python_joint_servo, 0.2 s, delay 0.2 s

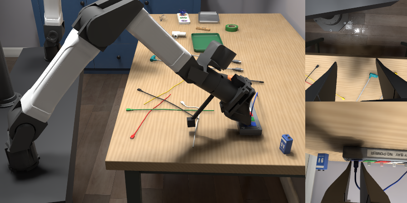R joints 16 44 93 -11 110 16, 631 -187 834, 82 -12 -56, 17 99 3, 18. L joints 4 5 97 84 90 1, 285 286 992, -11 2 -99, 5 100 1, 75. Camera 283 -933 1369, 10 85 -51, 99 -13 -2
right.servo_j([0.274, 0.769, 1.625, -0.184, 1.915, 0.286])
right.gripper.move(0.018)
left.servo_j([0.067, 0.088, 1.693, 1.468, 1.579, 0.017])
left.gripper.move(0.075)

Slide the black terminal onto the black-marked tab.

right.servo_j([0.305, 0.641, 1.755, -0.183, 1.948, 0.301])
